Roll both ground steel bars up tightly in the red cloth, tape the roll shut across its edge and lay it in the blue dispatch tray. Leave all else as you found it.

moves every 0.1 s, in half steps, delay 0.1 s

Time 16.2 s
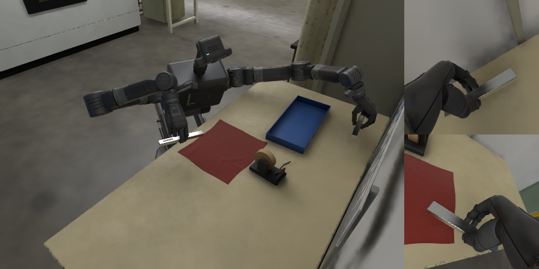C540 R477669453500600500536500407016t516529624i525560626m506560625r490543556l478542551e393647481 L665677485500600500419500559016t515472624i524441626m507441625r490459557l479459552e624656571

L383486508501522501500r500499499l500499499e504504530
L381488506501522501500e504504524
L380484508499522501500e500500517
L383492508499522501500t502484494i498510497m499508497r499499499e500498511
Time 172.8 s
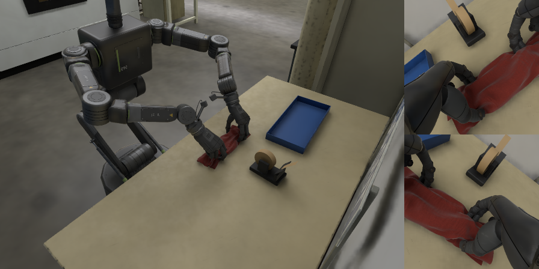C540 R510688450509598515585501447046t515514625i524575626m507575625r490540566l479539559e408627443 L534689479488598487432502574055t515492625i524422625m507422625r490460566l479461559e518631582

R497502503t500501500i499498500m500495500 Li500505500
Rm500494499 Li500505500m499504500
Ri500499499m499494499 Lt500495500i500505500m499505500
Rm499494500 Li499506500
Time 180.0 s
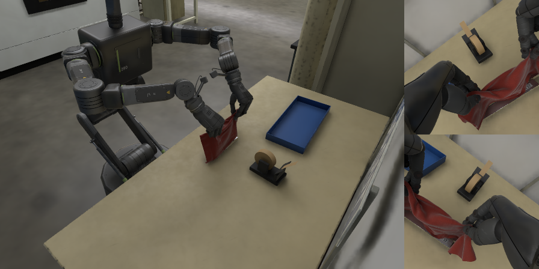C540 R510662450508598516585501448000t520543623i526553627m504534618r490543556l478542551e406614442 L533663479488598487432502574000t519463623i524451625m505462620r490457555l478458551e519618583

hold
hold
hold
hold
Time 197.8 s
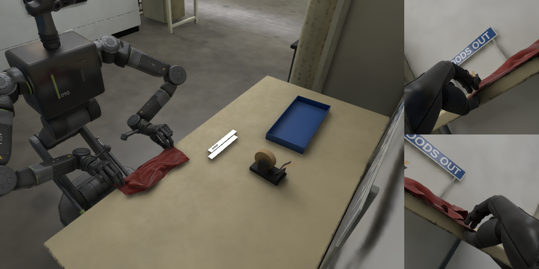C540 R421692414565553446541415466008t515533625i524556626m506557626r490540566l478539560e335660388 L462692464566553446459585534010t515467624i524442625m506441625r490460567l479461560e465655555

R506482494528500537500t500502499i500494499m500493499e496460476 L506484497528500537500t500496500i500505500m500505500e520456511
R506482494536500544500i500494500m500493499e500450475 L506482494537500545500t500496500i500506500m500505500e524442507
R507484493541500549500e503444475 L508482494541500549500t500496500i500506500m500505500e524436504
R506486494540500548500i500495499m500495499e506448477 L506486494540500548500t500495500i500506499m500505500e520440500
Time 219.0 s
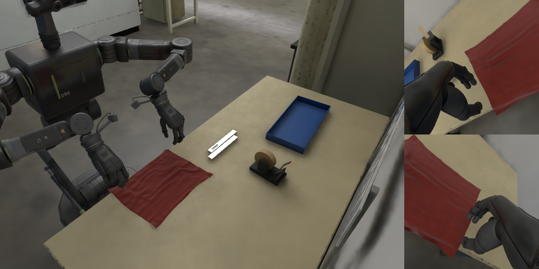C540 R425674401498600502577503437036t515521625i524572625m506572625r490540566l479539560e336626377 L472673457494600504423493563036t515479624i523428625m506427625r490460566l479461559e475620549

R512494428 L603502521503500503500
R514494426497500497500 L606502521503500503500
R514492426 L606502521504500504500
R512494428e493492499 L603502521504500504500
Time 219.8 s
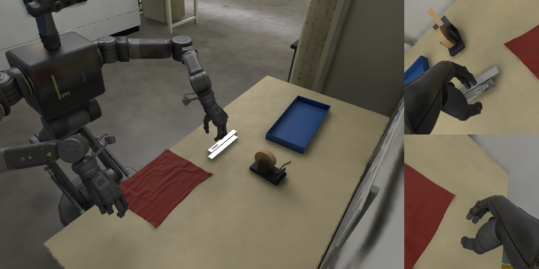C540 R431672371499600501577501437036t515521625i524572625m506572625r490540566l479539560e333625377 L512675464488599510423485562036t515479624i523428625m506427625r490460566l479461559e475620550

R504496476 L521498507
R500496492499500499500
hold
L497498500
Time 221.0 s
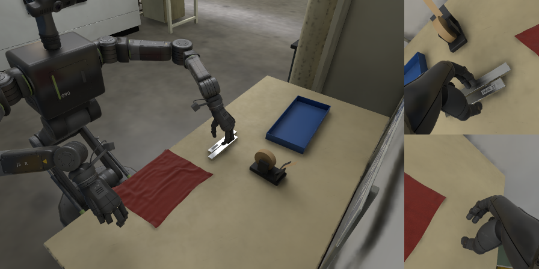C540 R432672367500600500577500437036t515521625i524572625m506572625r490540566l479539560e334625377 L516683465488599510424484563036t515479624i523428625m506427625r490460566l479461559e475623550

L504512496
L511504491
L516502487
L517502486i501497501
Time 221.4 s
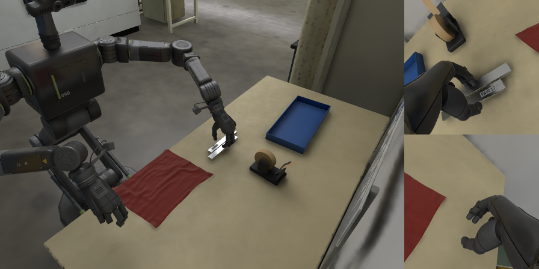C540 R432672367500600500577500437036t515521625i524572625m506572625r490540566l479539560e334625377 L518685464488599510424485563034t515479624i523430625m506429625r490460566l479461559e475624547

L517502486
L516500487m500498501
L510484490499500499500
L507472496497500497500
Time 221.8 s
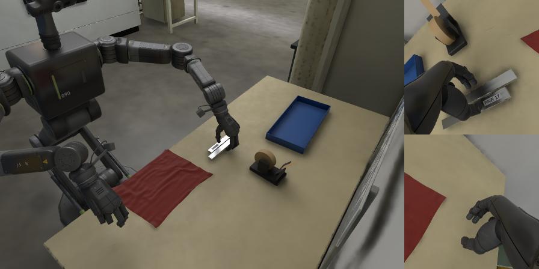C540 R432672367500600500577500437036t515521625i524572625m506572625r490540566l479539560e334625377 L521685461488599510424484563036t515479624i524427626m506427625r490460566l479461559e475625543

L508468494493502490500
L514474489489504486500
L517480486487504484500
L516486487487502487500
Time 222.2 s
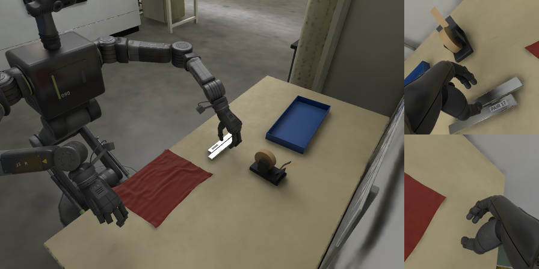C540 R432672367500600500577500437036t515521625i524572625m506572625r490540566l479539560e334625377 L524680458496600504424495565036t515479624i524427626m506427626r490460566l479461559e475624544

hold
L501496499497500497500
hold
hold
L487498493t500501501m500499500
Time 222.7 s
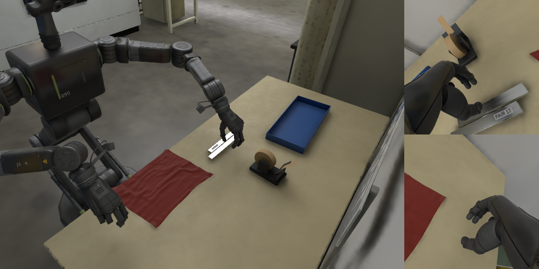C540 R432672367500600500577500437036t515521625i524572625m506572625r490540566l479539560e334625377 L525679457499600500424499565036t515479624i524427626m506427626r490460566l479461559e475624545

L473500485e500494492
L457502475t500501500
L448500468
L442500465
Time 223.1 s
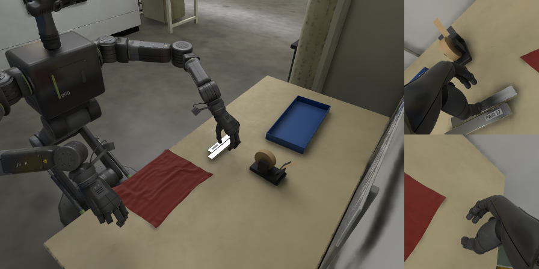C540 R432672367500600500577500437036t515521625i524572625m506572625r490540566l479539560e334625377 L518680453499600500424499565038t515480624i524427626m506426626r490460566l479461559e475624543

L443502466
L450508470
L462516479
L477524489500502500500
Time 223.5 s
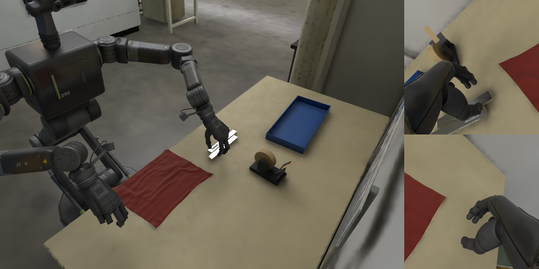C540 R432672367500600500577500437036t515521625i524572625m506572625r490540566l479539560e334625377 L509682447499600501424499565038t515480624i524427626m506426626r490460566l479461559e474625540

L490528496
L497528500
L500526503e499506499
L507516513
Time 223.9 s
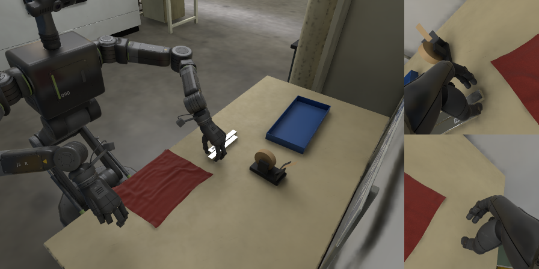C540 R432672367500600500577500437036t515521625i524572625m506572625r490540566l479539560e334625377 L508688446499600501425499566038t515480624i524427626m506426626r490460566l479461559e474627539

L516502521
L523498528
L523498528
L526498531
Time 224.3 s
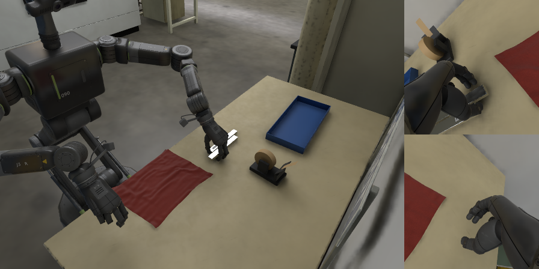C540 R432672367500600500577500437036t515521625i524572625m506572625r490540566l479539560e334625377 L511688450499600501425499566038t516480624i524427626m506426626r490460566l479461559e474627543

L524498532
L524498532t498499500
L523498531
L524498530
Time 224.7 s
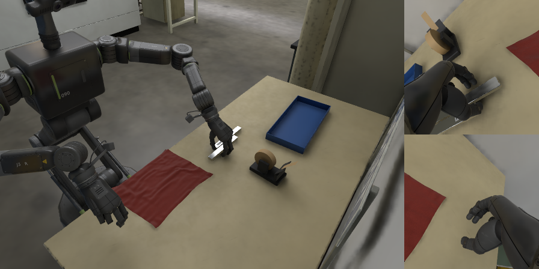C540 R432672367500600500577500437036t515521625i524572625m506572625r490540566l479539560e334625377 L516688456499600501425499566037t516479624i524427626m506426626r490460566l479461559e474627547

L524498530t498500500
L523498528
L518498524
L506498511
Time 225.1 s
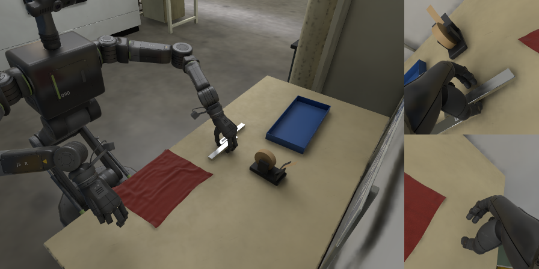C540 R432672367500600500577500437036t515521625i524572625m506572625r490540566l479539560e334625377 L521688461499600501425499566037t515479624i524427626m506426626r490460566l479461559e474627550

L494500500
L489500494
L493498496t500501500e501494496
Lt501501500
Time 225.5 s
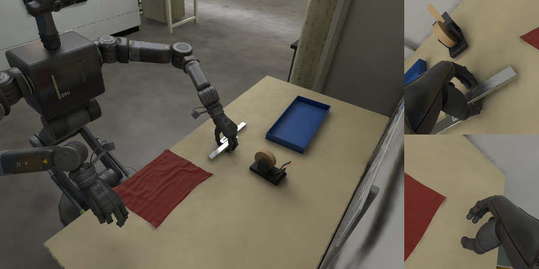C540 R432672367500600500577500437036t515521625i524572625m506572625r490540566l479539560e334625377 L521689461499600501425499566037t514479624i524427626m506427626r490460566l479461559e474627550

hold
Lt501500500
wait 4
L500478503
L504462507
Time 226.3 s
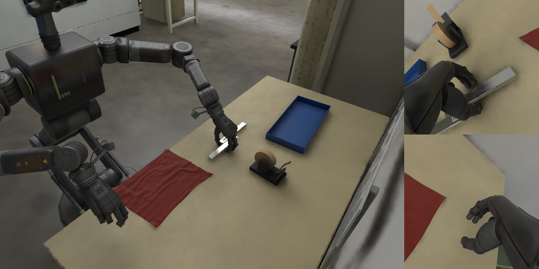C540 R432672367500600500577500437036t515521625i524572625m506572625r490540566l479539560e334625377 L520689461499600501425499566038t515480624i524427626m506427626r490460566l479461559e474626550

L520456523
L536468544
L554478565
L564490578
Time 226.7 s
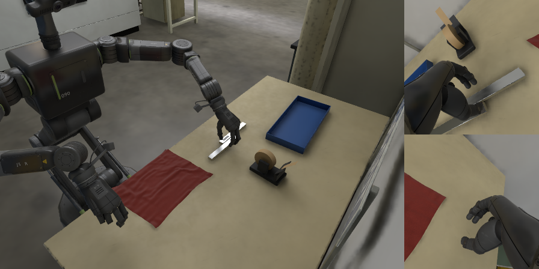C540 R432672367500600500577500437036t515521625i524572625m506572625r490540566l479539560e334625377 L526681467499600501425499566038t515480624i524427626m506427626r490460566l479461559e474624555

L570498586e494498531
L568498585e494498525
L568496582e496500518
L570498583e497506511
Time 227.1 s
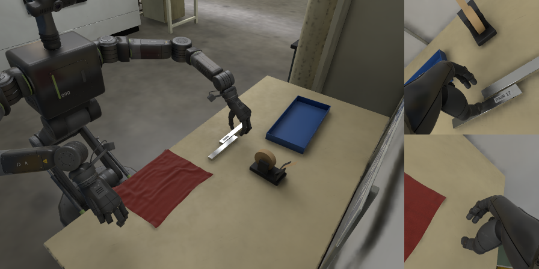C540 R432672367500600500577500437036t515521625i524572625m506572625r490540566l479539560e334625377 L539681483499600500425499566038t515480624i524427626m506427626r490460566l479461559e473624561

L567498580e499506501
L560500573
L544510555
L527524535
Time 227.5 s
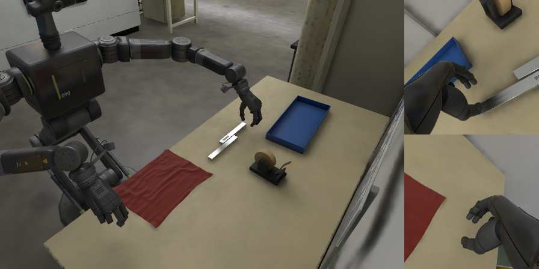C540 R432672367500600500577500437036t515521625i524572625m506572625r490540566l479539560e334625377 L553682498499600500425499566038t515480624i524427626m506427626r490460566l479461559e473626560

L511532514
L501530504
L489518489
L479504479
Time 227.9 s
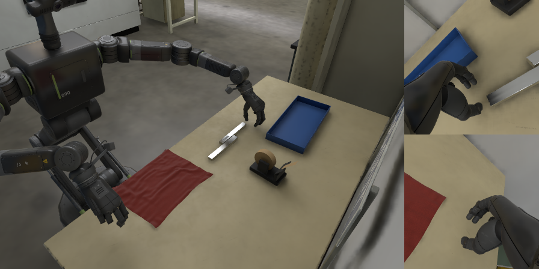C540 R432672367500600500577500437036t515521625i524572625m506572625r490540566l479539560e334625377 L555688501499600500425499566038t515480624i524427626m506427626r490460566l479461559e473629559

L473498470
L470496468
L469496466
L469496466
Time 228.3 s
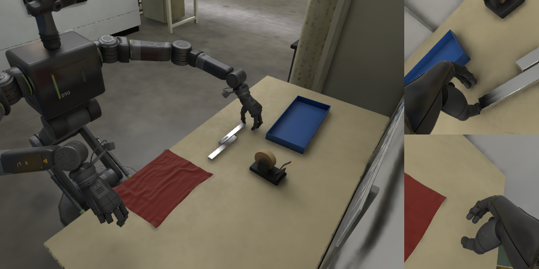C540 R432672367500600500577500437036t515521625i524572625m506572625r490540566l479539560e334625377 L551688496499600501425499566038t513480624i524427626m506427626r490460566l479461559e473628560

L469496466t502500500
L467496465t503500500
L467496465e501490496
L469496466
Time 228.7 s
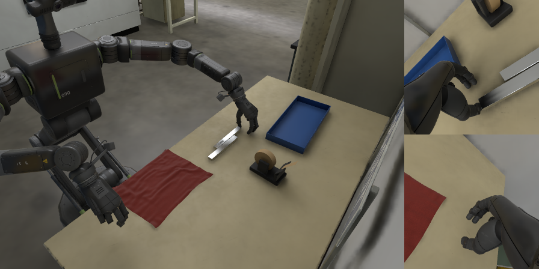C540 R432672367500600500577500437036t515521625i524572625m506572625r490540566l479539560e334625377 L545688489499600501425499566038t514480624i524427626m506427626r490460566l479461559e473627560

L470496468
L469496466
L470496468
L476494473t503499501
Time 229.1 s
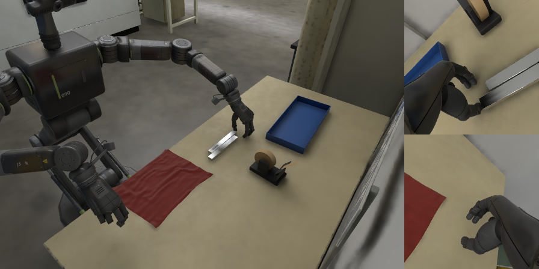C540 R432672367500600500577500437036t515521625i524572625m506572625r490540566l479539560e334625377 L539688482499600500425499566038t515480624i524427626m506427626r490460566l479461559e473627559

L486482486
L491468494t503502500i500497500m500498500
L483462489t502509500i500492500m500492500
L467466476t499512500i499488500m500489500
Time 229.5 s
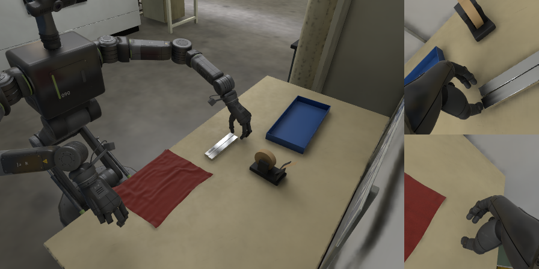C540 R432672367500600500577500437036t515521625i524572625m506572625r490540566l479539560e334625377 L537685480499600500425499566041t517481625i524425626m506425626r490460566l479461559e473625559

L452476461
L445486451e503490486
L442490448t499501500e504490479
L443490449
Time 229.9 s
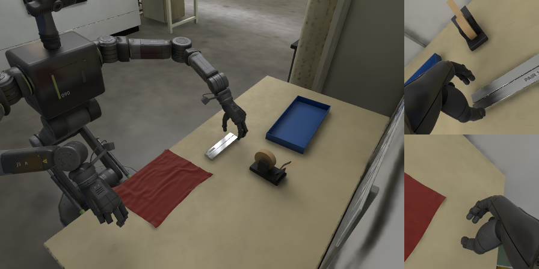C540 R432672367500600500577500437036t515521625i524572625m506572625r490540566l479539560e334625377 L527681471499600500425499566061t516492625i523415626m506415626r490460566l479461559e474623557

L449492458
L462494468
L477496483
L491496494
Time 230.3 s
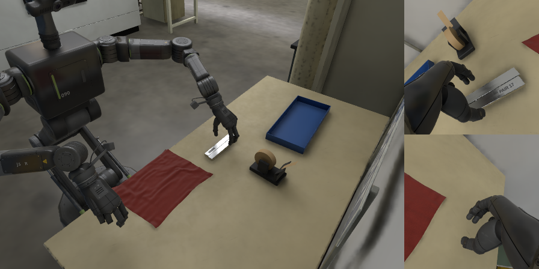C540 R432672367500600500577500437036t515521625i524572625m506572625r490540566l479539560e334625377 L519680463499600501425499566062t516492625i523415626m506415626r490460566l479461559e474623554

hold
hold
hold
L499510501i500501500m500501500
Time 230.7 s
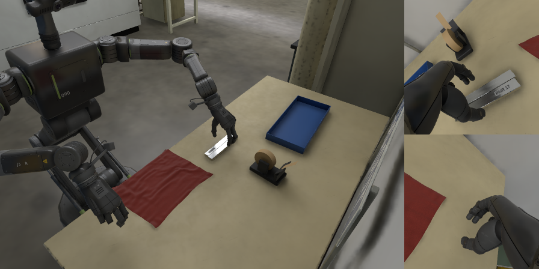C540 R432672367500600500577500437036t515521625i524572625m506572625r490540566l479539560e334625377 L518680463499600501425499566062t516492625i523415626m506415626r490460566l479461559e474623554

L500524503t500498500m500502500
L500534503t500486499i500507500m500508499r500500498l500499498
L500536503t499498500i500503500m500503500r500501500l500499500
L499532501t499498500i500504500m500505500r500500501
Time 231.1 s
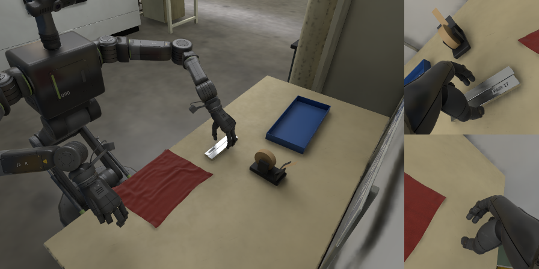C540 R432672367500600500577500437036t515521625i524572625m506572625r490540566l479539560e334625377 L519686463499600501425499566049t515484625i523419626m506421625r490460565l478461558e474625553

L497526500t500497499i500505499m500505500r500500501l501500501
L497512500t500497500i500505500
L499504501t500496500i500505500m500505500
Lt500501500i500505500m500505500
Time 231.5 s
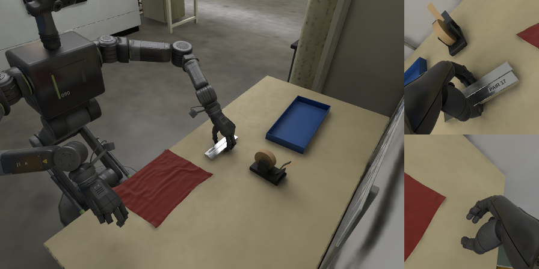C540 R432672367500600500577500437036t515521625i524572625m506572625r490540566l479539560e334625377 L519689463499600500425499566044t515483625i523424626m506425625r490460566l479461559e474627553

Li500505500m500499500
Li500505500m500499500
Lt501489498i500505499m500505499r500500499
Lt502474494i499511497m500513496r500500497l500500498
Lt503462488i498518495m499518494
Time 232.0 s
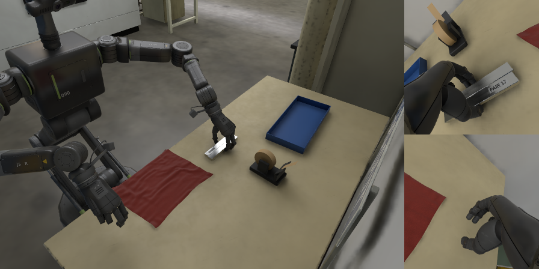C540 R432672367500600500577500437036t515521625i524572625m506572625r490540566l479539560e334625377 L519689463500600500425500566040t515482624i524427625m506427625r490460566l479461559e474627553

Lt503463488i498519495m499518494r500500497l500500497
L499498501t503462488i498520495m499519494r500500497
L499490501r500500497l501499498
L499478501t504462487m500518493r500500497l501499498
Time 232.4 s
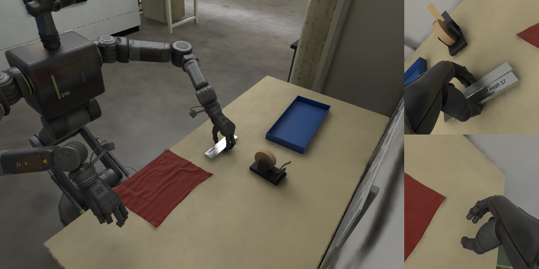C540 R432672367500600500577500437036t515521625i524572625m506572625r490540566l479539560e334625377 L519689463499600500425499566038t515481624i523428625m506428625r490460562l479460556e474627553

L499468501r500500497l500499498e503482500
L497462500l500500498
L496468499r500499498l500500498
Lm499519493r500499498l500499498
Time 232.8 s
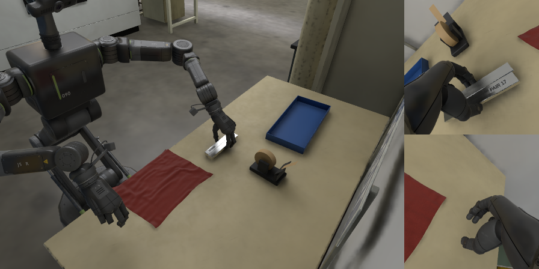C540 R432672367500600500577500437036t515521625i524572625m506572625r490540566l479539560e333625377 L519686464499600501425499566038t515481624i523428625m507428625r490460559l479460553e474625554

hold
Lr499499499l500499499
hold
Lr500499499l500500499
Lr500498499
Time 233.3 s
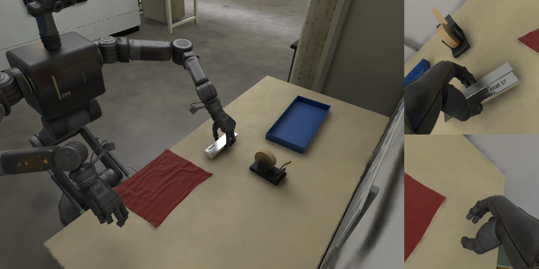C540 R432672367500600500577500437036t515521625i524572625m506572625r490540566l479539560e333625377 L519685463499600501425499566038t515481624i523428625m507428625r490457556l478458551e474624554

hold
hold
L499492501
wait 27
Li498519494m499519492
hold
hold
hold
Li499519495
hold
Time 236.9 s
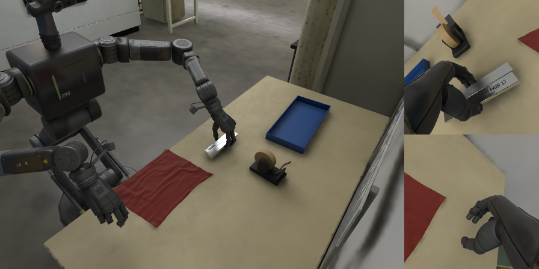C540 R432672367500600500577500437036t515521625i524572625m506572625r490540566l479539560e333625377 L519685464499600501425499566038t515481624i524428625m506428625r490457556l478458551e474625554

L494490497500498500500
L489486489
L480480475500498500500
L469476461500496500500
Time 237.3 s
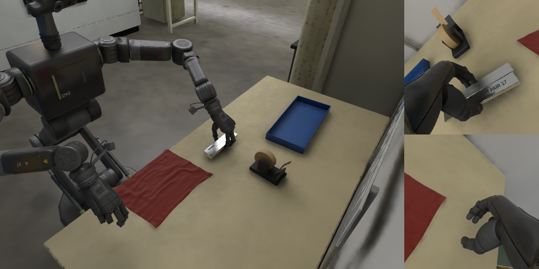C540 R432672367500600500577500437036t515521625i524572625m506572625r490540566l479539560e333625377 L517684461499600501424499565038t515481624i524428625m507428625r490457556l478458551e474624552

L460476449
L456478442
L452482438500498500500
L449488435e498492439
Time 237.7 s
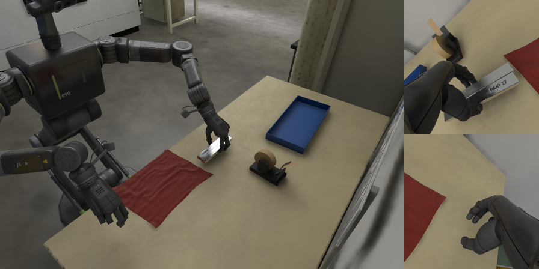C540 R432672367500600500577500437036t515521625i524572625m506572625r490540566l479539560e333625377 L509681450499600501423499563038t515481624i524428625m507428625r490457556l478458551e475624544

L447490431
L449490432
L447492434t504462487
L449494435
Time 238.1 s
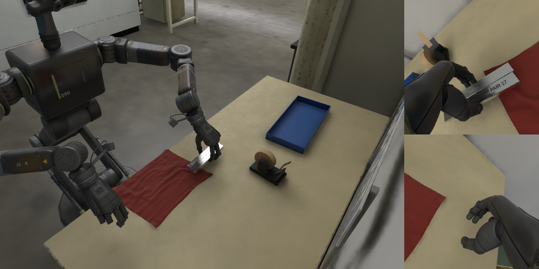C540 R432672367500600500577500437036t515521625i524572625m506572625r490540566l479539560e333625377 L499681437499600501422499563038t515481624i524429625m507428625r490457556l478458551e474624531

L449492432
L447494431e483496429
L449492432t505462487
L449492432
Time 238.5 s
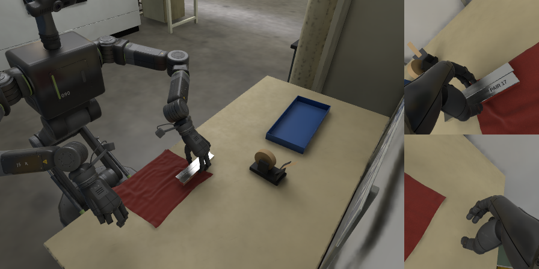C540 R432672367500600500577500437036t515521625i524572625m506572625r490540566l479539560e333625377 L489681423499600501422498563038t515481625i524428625m507428625r490457556l478458551e470624518

L449490435
L450496437
L456498445t503462486
L463504455
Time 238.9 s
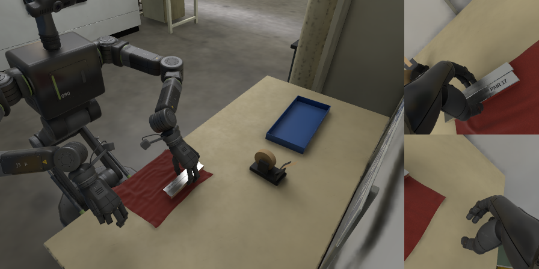C540 R432672367500600500577500437036t515521625i524572625m506572625r490540566l479539560e333625377 L480682410499600501422498563038t516481625i524428626m507428625r490457556l478458551e464625505

L472508466e476502459
L479510476
L484508485t503462487
L491502494
